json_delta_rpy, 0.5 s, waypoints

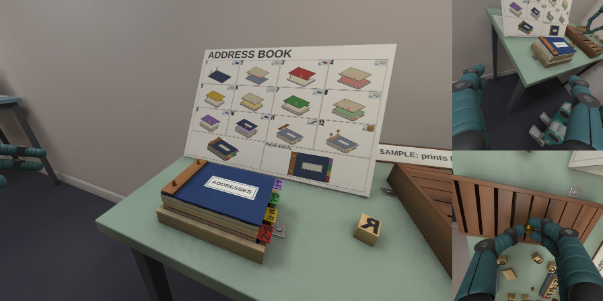R 385 -314 101, 1 -1 -100, 100 -6 1, 5, tips 0 -12 145, 12 10 146, -12 10 146. L 362 314 107, 52 -73 -44, -71 -66 26, 126, tips 0 75 145, 12 -74 147, -12 -74 147. Base. Head 6 27. Camera 197 10 232, 89 10 -45, 11 -99 0

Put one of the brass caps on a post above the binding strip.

{"right": {"position": {"x": 39.6, "y": 202.4, "z": 11.0}, "rotation": {"roll": 0.1, "pitch": 0.0, "yaw": 0.0}, "grip": 0.00, "thumb": {"thumb_x": 0.0, "thumb_y": 8.0, "thumb_z": -3.0}, "index": {"index_x": 0.0, "index_y": -6.1, "index_z": -2.4}, "middle": {"middle_x": 0.0, "middle_y": -7.3, "middle_z": -2.7}}, "left": {"position": {"x": 0.0, "y": 0.1, "z": 0.0}}, "base": {"forward": -0.2, "left": 0.0, "turn_left": 0.0}}
